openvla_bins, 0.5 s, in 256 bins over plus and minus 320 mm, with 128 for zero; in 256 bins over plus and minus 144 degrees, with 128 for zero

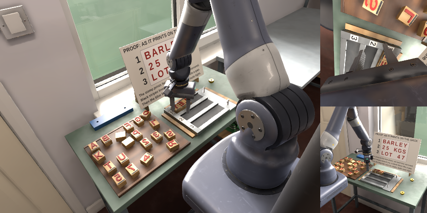R 82 10 840, 9 77 63, -96 -10 26, 49. Base. Camera 621, -8 -78 -63

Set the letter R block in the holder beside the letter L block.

115 162 99 125 103 107 113 128 128 128
